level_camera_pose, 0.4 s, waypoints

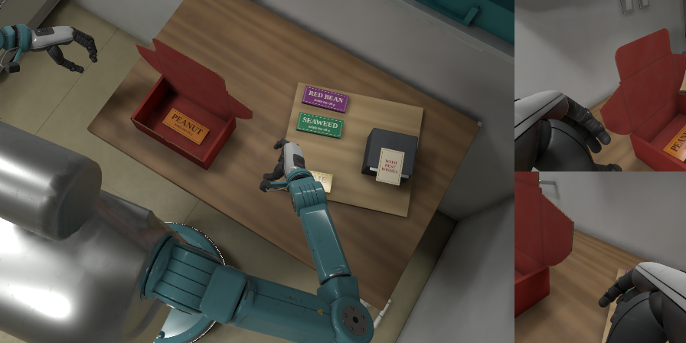R 35 1216 372, -47 87 16, 32 0 95, 45, tips 15 5 124, 15 88 125, 6 43 74. L -425 1116 595, 42 88 -23, -75 20 -63, 26, tips 15 -26 124, 21 -67 125, 4 -67 125. Base. Camera 1328, 0 96 27, 100 0 0
R509804343453587516532500595045t500500500i500500500m500500500 L394779399542588477425520437026t500500500i500500500m500500500 B500500500

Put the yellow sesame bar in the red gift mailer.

R535810337451586511521500598045i500501500 Lt500501500m500501500
